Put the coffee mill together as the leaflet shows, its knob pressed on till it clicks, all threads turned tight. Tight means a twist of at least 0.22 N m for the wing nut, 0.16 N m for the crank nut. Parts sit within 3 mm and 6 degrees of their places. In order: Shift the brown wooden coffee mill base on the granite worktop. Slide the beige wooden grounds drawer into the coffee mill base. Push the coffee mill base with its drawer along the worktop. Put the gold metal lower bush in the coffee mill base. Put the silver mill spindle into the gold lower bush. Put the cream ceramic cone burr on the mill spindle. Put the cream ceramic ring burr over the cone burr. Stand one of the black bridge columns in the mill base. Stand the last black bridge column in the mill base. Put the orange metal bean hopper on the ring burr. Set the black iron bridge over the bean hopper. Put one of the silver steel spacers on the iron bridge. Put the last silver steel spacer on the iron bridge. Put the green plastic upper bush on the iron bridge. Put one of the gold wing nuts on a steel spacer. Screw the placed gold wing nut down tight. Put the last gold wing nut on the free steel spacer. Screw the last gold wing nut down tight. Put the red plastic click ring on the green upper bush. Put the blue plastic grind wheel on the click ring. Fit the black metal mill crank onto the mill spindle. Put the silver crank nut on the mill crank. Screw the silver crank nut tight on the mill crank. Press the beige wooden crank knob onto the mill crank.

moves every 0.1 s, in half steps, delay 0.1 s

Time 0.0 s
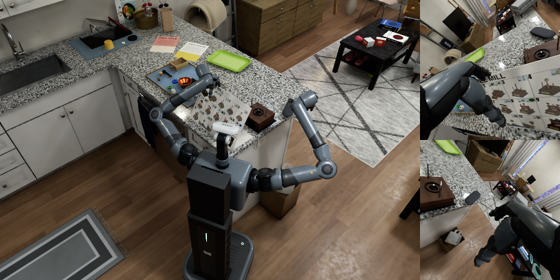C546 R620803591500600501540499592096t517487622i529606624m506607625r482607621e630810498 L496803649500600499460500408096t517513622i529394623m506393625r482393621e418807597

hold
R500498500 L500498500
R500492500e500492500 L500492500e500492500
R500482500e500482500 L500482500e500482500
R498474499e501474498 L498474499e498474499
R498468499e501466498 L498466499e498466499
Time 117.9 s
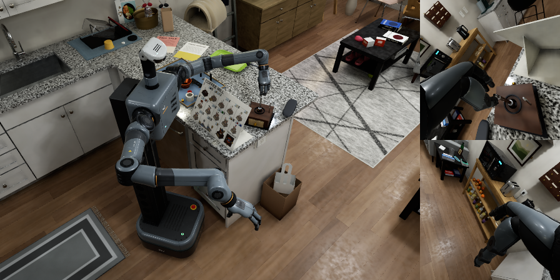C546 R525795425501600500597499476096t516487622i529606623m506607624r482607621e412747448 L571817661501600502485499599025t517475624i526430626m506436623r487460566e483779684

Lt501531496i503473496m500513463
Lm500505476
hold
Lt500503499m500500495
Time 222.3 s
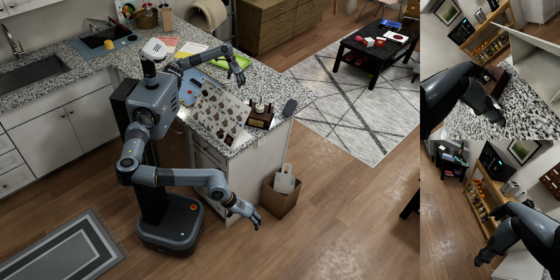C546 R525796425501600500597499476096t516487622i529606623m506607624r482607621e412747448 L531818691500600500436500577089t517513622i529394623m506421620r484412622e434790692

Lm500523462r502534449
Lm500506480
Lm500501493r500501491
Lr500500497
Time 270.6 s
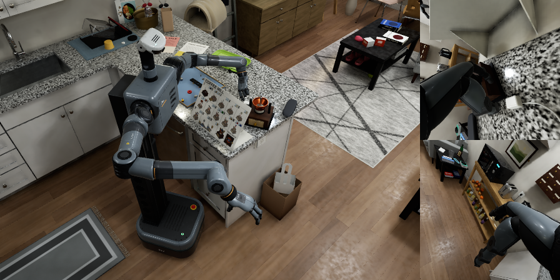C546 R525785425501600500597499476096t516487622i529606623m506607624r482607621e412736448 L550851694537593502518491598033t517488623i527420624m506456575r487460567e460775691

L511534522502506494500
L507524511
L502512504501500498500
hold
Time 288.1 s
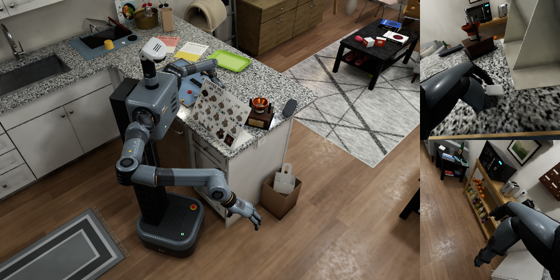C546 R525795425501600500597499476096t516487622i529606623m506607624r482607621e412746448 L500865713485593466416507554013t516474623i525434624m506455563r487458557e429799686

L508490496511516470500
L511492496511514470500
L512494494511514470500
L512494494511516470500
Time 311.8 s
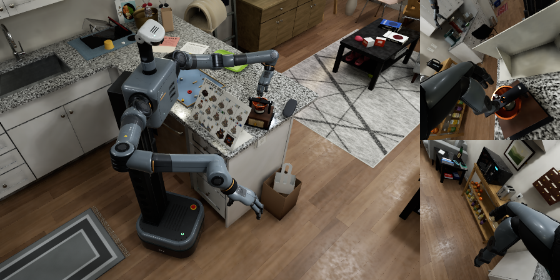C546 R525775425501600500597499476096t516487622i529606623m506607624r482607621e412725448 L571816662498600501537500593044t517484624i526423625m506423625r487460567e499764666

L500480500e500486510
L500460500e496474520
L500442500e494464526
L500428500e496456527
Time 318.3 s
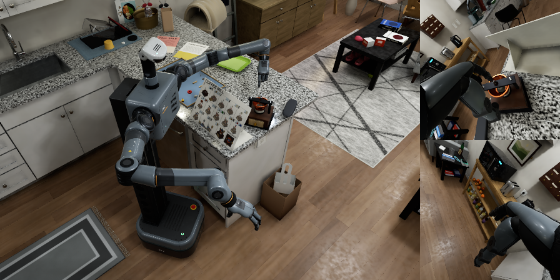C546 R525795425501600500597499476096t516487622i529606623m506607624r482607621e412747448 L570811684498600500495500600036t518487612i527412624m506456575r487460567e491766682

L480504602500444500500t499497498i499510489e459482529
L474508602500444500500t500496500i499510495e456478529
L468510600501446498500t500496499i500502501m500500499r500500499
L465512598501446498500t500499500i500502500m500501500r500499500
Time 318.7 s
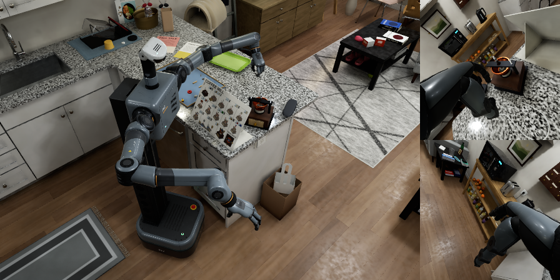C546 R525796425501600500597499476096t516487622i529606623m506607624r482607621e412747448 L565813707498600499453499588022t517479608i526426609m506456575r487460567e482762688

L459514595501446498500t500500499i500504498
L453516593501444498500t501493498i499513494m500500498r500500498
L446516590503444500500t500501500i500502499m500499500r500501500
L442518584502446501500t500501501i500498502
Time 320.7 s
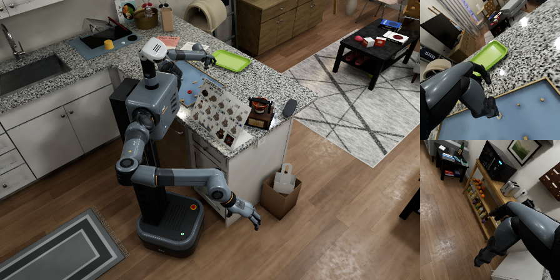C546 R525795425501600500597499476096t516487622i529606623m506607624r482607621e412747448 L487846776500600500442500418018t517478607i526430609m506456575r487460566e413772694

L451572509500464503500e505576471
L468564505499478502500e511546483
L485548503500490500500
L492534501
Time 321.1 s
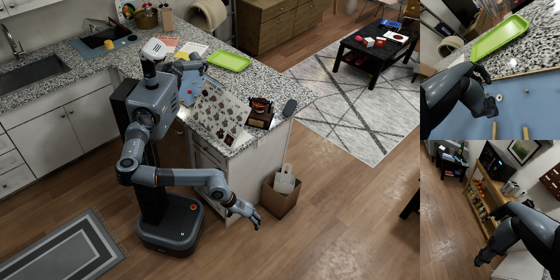C546 R525796425501600500597499476096t516487622i529606623m506607624r482607621e412747448 L476861778500600499466500406018t517478607i526430609m506456575r487460566e413789687

L494518501
hold
hold
L502508504
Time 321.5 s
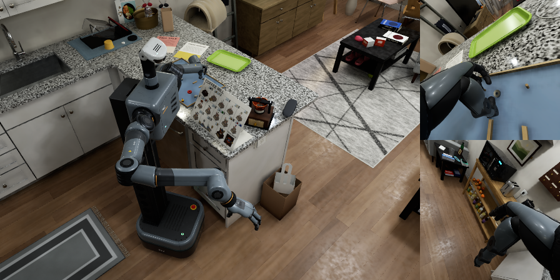C546 R525795425501600500597499476096t516487622i529606623m506607624r482607621e412747448 L475866779500600500467500405018t517478607i526430609m506456575r487460566e415791687

L503518505
L503528503
L500532500
L500524500
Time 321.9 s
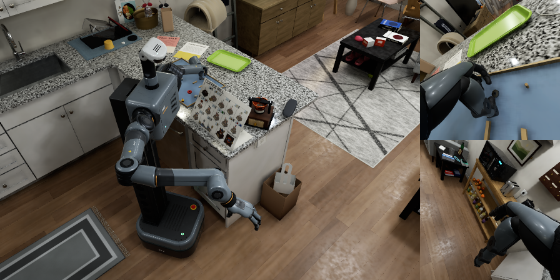C546 R525795425501600500597499476096t516487622i529606623m506607624r482607621e412747448 L475870779500600500467500405018t517478607i526430609m506456575r487460566e417793687

L500512500503500500500
hold
hold
hold
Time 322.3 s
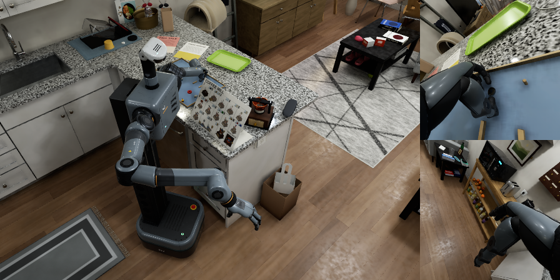C546 R525795425501600500597499476096t516487622i529606623m506607624r482607621e412747448 L475873779500600501467501405018t517478607i526430609m506456575r487460566e419795686

L500502500t500495500i500505500
hold
Li500505500
Li500505500
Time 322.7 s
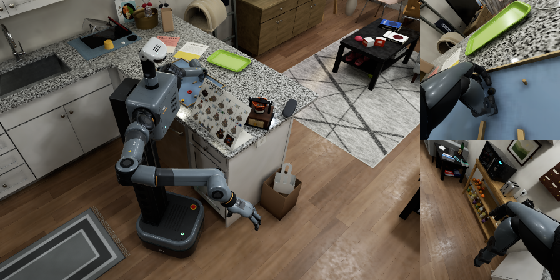C546 R525795425501600500597499476096t516487622i529606623m506607624r482607621e412747448 L475873779500600501467501405012t517474607i526434609m506456575r487460566e419795686

L500500500t500499500i500505500
Lt500498500i500505500
Lt500497500i500505500
Lt500496500i500505500
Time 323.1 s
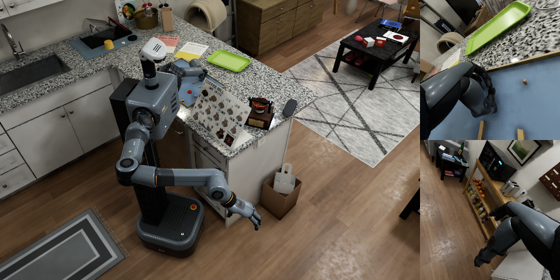C546 R525795425501600500597499476096t516487622i529606623m506607624r482607621e412747448 L475873779500600501467501405007t518472608i525440609m506456575r487460566e419795686

Lt500500499i500501499m500500499
Lt501497498i500503497m500500497r500500498
Lr500500497
Lt501496499i500504499m500500497
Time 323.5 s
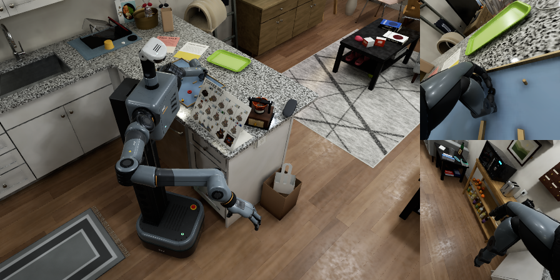C546 R525795425501600500597499476096t516487622i529606623m506607624r482607621e412747448 L475873779500600501467501405006t517471607i525441608m506456573r487460565e419795686

Lm500500497r500500497
Lm500500497r500500497
Lm500500497
L500494500m500500497r500500497
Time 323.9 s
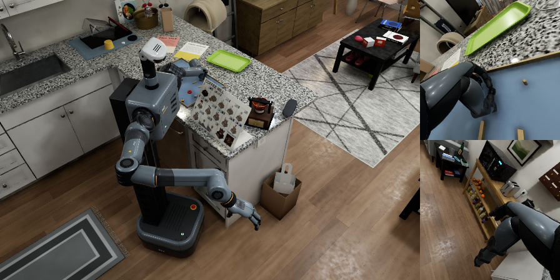C546 R525795425501600500597499476096t516487622i529606623m506607624r482607621e412747448 L475873779500600501467501405006t517471608i525441609m506456570r487460561e419795686

L500478500
L511464496500502500500m500500497r500499498
L528458484500510500500
L549458471500520500500
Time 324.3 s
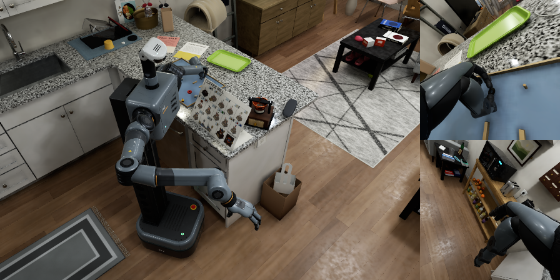C546 R525795425501600500597499476096t516487622i529606623m506607624r482607621e412747448 L477868778500600501466501406006t517471608i525441609m506456566r487459559e417793686

L567460462500528500500
L579462456500534500500
L583466451499536502500e507470516
L584468447497534500500e512472517
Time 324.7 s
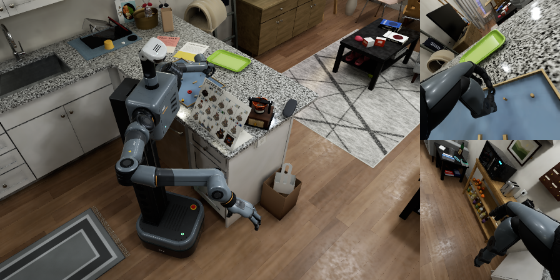C546 R525795425501600500597499476096t516487622i529606623m506607624r482607621e412747448 L492859769500600501446501416006t517471608i525441609m506456565r487459559e415789688

L582468443498532499500e515476517
L582468440500532500500
L582470440500530500500
L580472439498530499500
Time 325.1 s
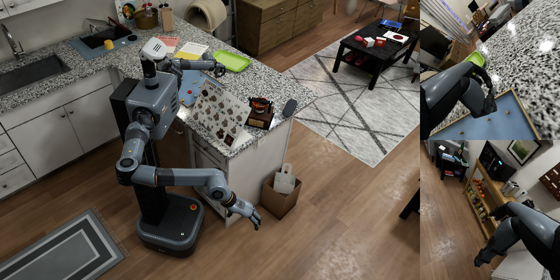C546 R525795425501600500597499476096t516487622i529606623m506607624r482607621e412747448 L510852757500600501427501432006t517471608i525441609m506456565r487459559e418783692

L580472436498530499500
L577472434500530500500
L575472432500530500500
L575474429498530499500
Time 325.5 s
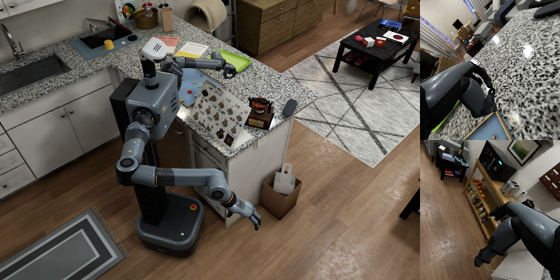C546 R525795425501600500597499476096t516487622i529606623m506607624r482607621e412747448 L528846742500600501413501451006t517471608i525441609m506456565r487459559e425781694

L573476428498530499500
L572474427500528500500e542482511
L569474424500528500500
L567476423498530499500
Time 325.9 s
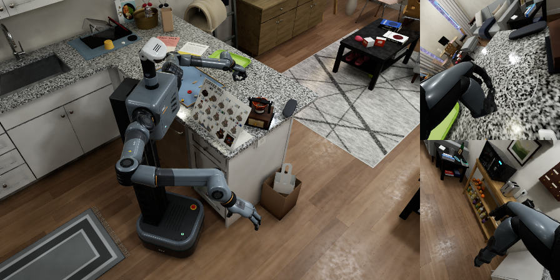C546 R525795425501600500597499476096t516487622i529606623m506607624r482607621e412747448 L544841726500600501404500471006t517471608i525441609m506456565r487459559e433778697

L564476423498530499500
L563476419500530500500
L561478418500530500500
L559478417500530500500
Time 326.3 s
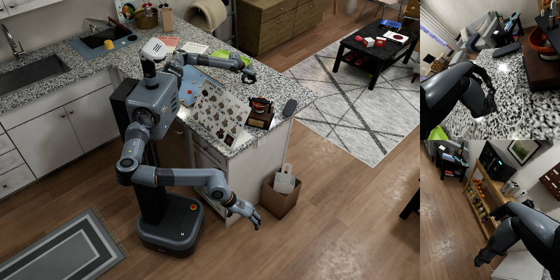C546 R525795425501600500597499476096t516487622i529606623m506607624r482607621e412747448 L558836708500600501400500494006t517471608i525441609m506456565r487459559e444775698

L558478416498530499500
L555480413498530499500
L553482412500532500500
L552484411500532500500
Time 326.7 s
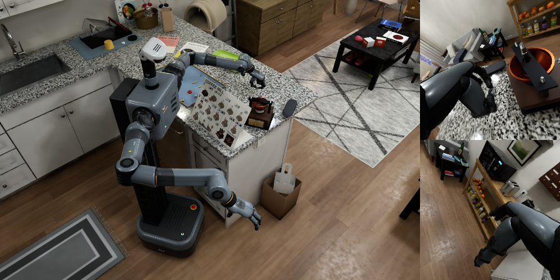C546 R525795425501600500597499476096t516487622i529606623m506607624r482607621e412747448 L571832689500600500402500518006t517471608i525441609m506456565r487459559e456774696

L550484409498534499500
L546486411497534500500
L541490415497534500500
L533494427498532499500
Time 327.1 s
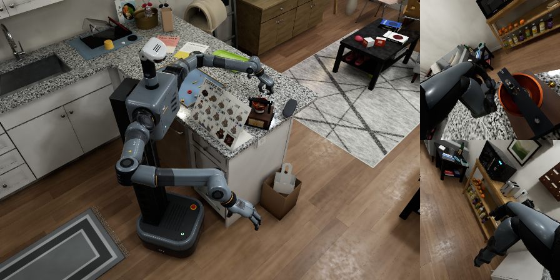C546 R525795425501600500597499476096t516487622i529606623m506607624r482607621e412747448 L582829669500600500409500542006t517471608i525441609m506456565r487459559e470775692

L525498443501526498500
L517502460500518500500
L510508475498512499500
L506508487
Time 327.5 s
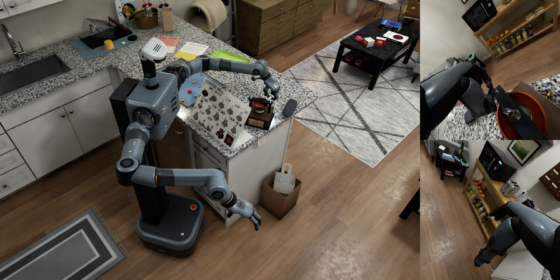C546 R525795425501600500597499476096t516487622i529606623m506607624r482607621e412747448 L587829657500600500418500558006t517471608i525441609m506456565r487459559e480779686

hold
L500500500
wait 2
L500502500
L500504500497500500500
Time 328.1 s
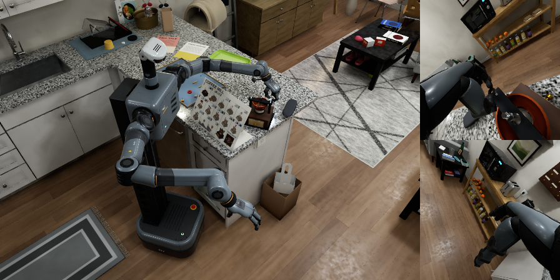C546 R525795425501600500597499476096t516487622i529606623m506607624r482607621e412747448 L587830656501600500419501559006t517471608i525441609m506456565r487459559e481780685

L500504500496500499500
L500504500
L497506500498500499500
L497506500
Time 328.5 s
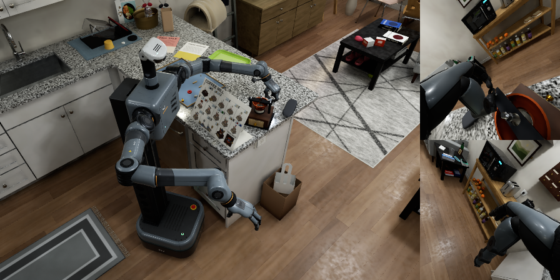C546 R525795425501600500597499476096t516487622i529606623m506607624r482607621e412747448 L588830656501600498419502559006t517471608i525441609m506456565r487459559e481781685

L500506500
L500508500
hold
hold
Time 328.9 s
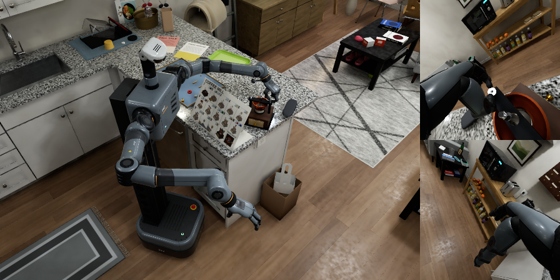C546 R525795425501600500597499476096t516487622i529606623m506607624r482607621e412747448 L587832656502600497419503559006t517471608i525441609m506456565r487459559e480781685

hold
L499504502
L499508502
L500510500
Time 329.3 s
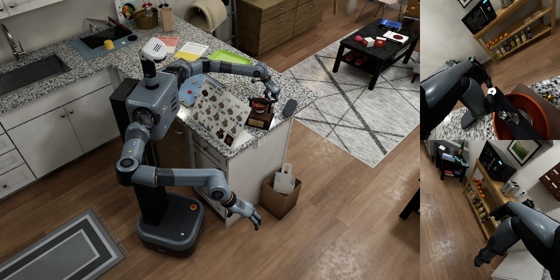C546 R525795425501600500597499476096t516487622i529606623m506607624r482607621e412747448 L587832656501600497419503559006t517471608i525441609m506456565r487459559e480782684

L500510500
L500506500
L499504502t501498499i500503498r500499499
Lt500499500i500501500r500499500
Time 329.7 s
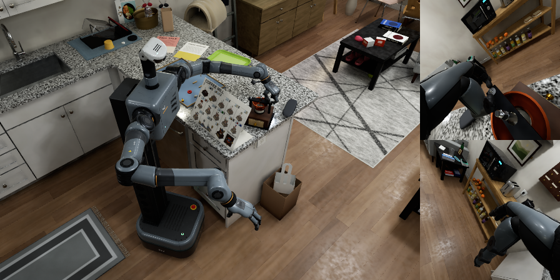C546 R525795425501600500597499476096t516487622i529606623m506607624r482607621e412747448 L587834656502600497419503559006t517471608i525441609m506456565r487459559e480782684

Lt500501500i500499500r500501500
Lt500502500i500498500r500501501
Lt500503500i500497500
Lt500504500i501494500m500500502r500500502
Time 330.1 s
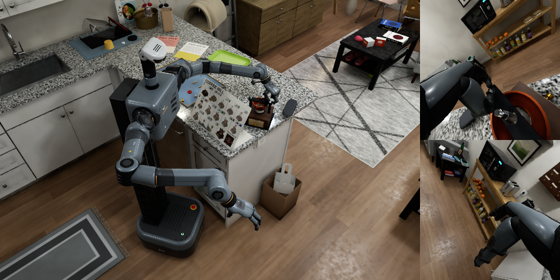C546 R525795425501600500597499476096t516487622i529606623m506607624r482607621e412747448 L587835657501600497419503559007t517471608i525440609m506456565r487459559e480783684

Lt500506500i501491500m500500505r500501504
Lt500503500m500500506r500501506
Lm500500506
Lm500500505r500500503
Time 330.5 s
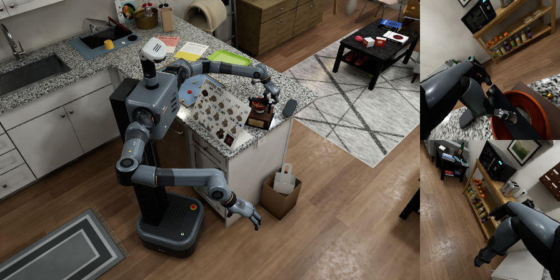C546 R525795425501600500597499476096t516487622i529606623m506607624r482607621e412747448 L587835657502600497419503559017t517477607i526432609m506456570r487460563e480782684

Lr500500502
hold
hold
L500484500
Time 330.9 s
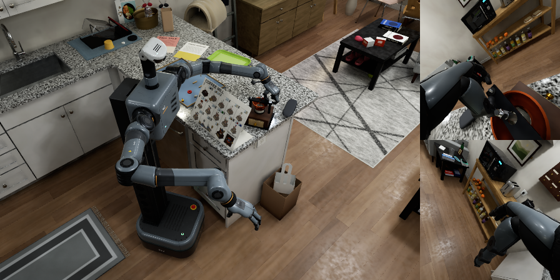C546 R525795425501600500597499476096t516487622i529606623m506607624r482607621e412747448 L587835657502600497419503559017t517477608i526430609m506456575r487460566e480782684

L500466500t500501500
L497448500
L490432502e492466517
L470426515500504500500e476456527
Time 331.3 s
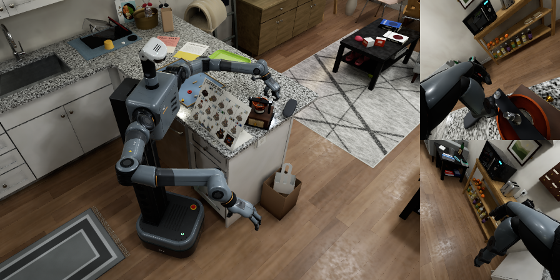C546 R525795425501600500597499476096t516487622i529606623m506607624r482607621e412747448 L587826657502600497419503559017t517477608i526430609m506456575r487460566e480780685

L450428527500508500500
L430446539500510500500
L415468547499510502500
L410490548500512503500
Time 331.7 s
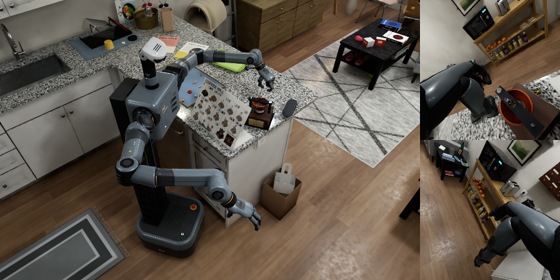C546 R525796425501600500597499476096t516487622i529606623m506607624r482607621e412747448 L575812663502600497423503563018t517477608i526430609m506456575r487460566e471770692

L410506548500512503500
L410514551500510503500
L410520551500510503500
L410524551500510503500
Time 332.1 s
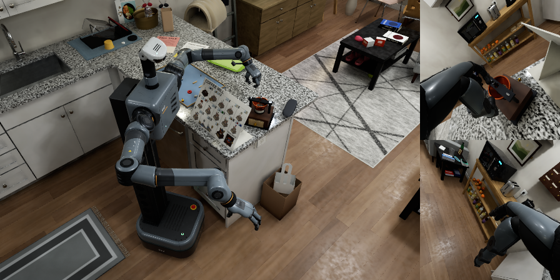C546 R525795425501600500597499476096t516487622i529606623m506607624r482607621e412747448 L555813674502600498428503569018t517477608i526430609m506456575r487460566e453773697

L411528549500508503500
L413532548500508503500e425518494
L413536548502510501500e428514491
L414538549502510501500e432518486
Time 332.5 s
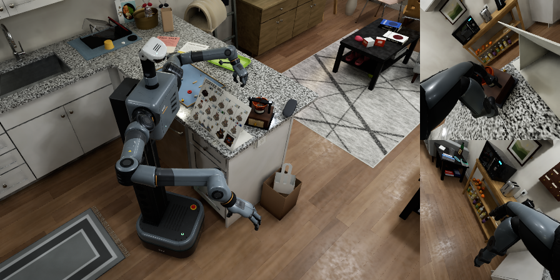C546 R525795425501600500597499476096t516487622i529606623m506607624r482607621e412747448 L536819684501600498433502574018t517477608i526430609m506456575r487460566e436779696

L413540548500508503500e436514484
L415542547500508503500e440510482
L415542547500508503500e444510480
L417544546500508503500e449510480
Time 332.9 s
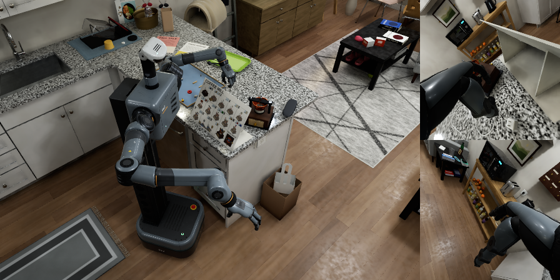C546 R525795425501600500597499476096t516487622i529606623m506607624r482607621e412747448 L517828695501600499438502578018t517477608i526430609m506456575r487460566e421782693

L418544544500508500500
L418544544500508500500e461526471
L418546544502508501500e469528472
L422548542502508501500
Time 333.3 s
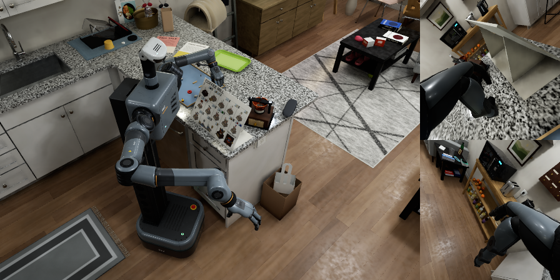C546 R525795425501600500597499476096t516487622i529606623m506607624r482607621e412747448 L499838705501600499443502582018t517477608i526430609m506456575r487460566e411786687

L422550542500508503500
L422552542500510503500
L422552542502510501500
L426554541502510501500
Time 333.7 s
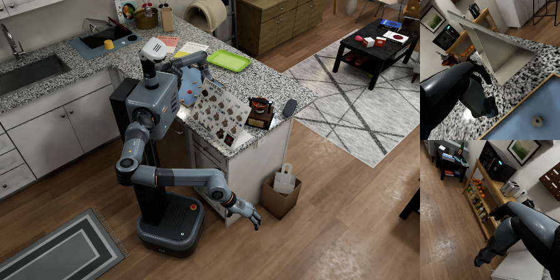C546 R525795425501600500597499476096t516487622i529606623m506607624r482607621e412747448 L481849714500600499448501586018t517477608i526430609m506456575r487460566e405789683

L431554537502508501500
L444548532502508501500
L456540523502508501500
L472532516
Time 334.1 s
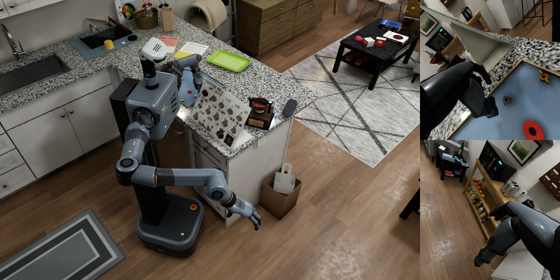C546 R525795425501600500597499476096t516487622i529606623m506607624r482607621e412747448 L467860722500600500454500589018t517477608i526430609m506456575r487460566e404790682

L485522509
L495512503
hold
hold
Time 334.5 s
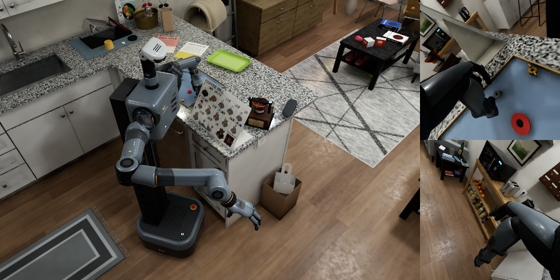C546 R525795425501600500597499476096t516487622i529606623m506607624r482607621e412747448 L464864724500600500455500589018t517477608i526430609m506456575r487460566e405791682

hold
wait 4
L500508500500502500500
L500518500
L500526500
